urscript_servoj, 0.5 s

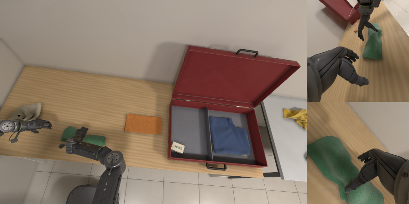R joints 66 10 -103 82 28 -64 88, 528 47 836, 0 0 -100, 99 11 0, 81, tips 12 -10 103, 18 87 105, 3 89 105, -11 90 103, -24 88 86. L joints 76 60 -102 86 123 -36 -60, 531 265 902, 4 -6 -100, -47 88 -7, 64, tips 12 -1 104, 18 -78 105, 3 -78 105, -11 -78 102, -23 -79 90. Torso joints 787. Base. Camera 277 -328 1965, 45 -7 -89, 7 -99 12
servoj([1.1591, 0.1810, -1.7946, 1.4383, 0.4935, -1.1244, 1.5327]) # right
rq_move(0) # right
set_thumb([0.012, -0.010, 0.103]) # right
set_index([0.018, 0.087, 0.105]) # right
set_middle([0.003, 0.089, 0.105]) # right
set_ring([-0.011, 0.090, 0.103]) # right
set_little([-0.024, 0.088, 0.086]) # right
servoj([1.3284, 1.0495, -1.7881, 1.4974, 2.1505, -0.6218, -1.0525]) # left
rq_move(53) # left
set_thumb([0.012, -0.001, 0.104]) # left
set_index([0.018, -0.078, 0.105]) # left
set_middle([0.003, -0.078, 0.105]) # left
set_ring([-0.011, -0.078, 0.102]) # left
set_little([-0.023, -0.079, 0.090]) # left
set_torso([0.787])
set_base([0.000, 0.000, 0.0000])

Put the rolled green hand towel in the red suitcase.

servoj([1.2047, 0.3716, -1.7873, 1.6404, 0.5028, -1.1410, 1.5157]) # right
set_index([0.018, 0.089, 0.104]) # right
servoj([1.3279, 1.0492, -1.7883, 1.4971, 2.1504, -0.6209, -1.0527]) # left
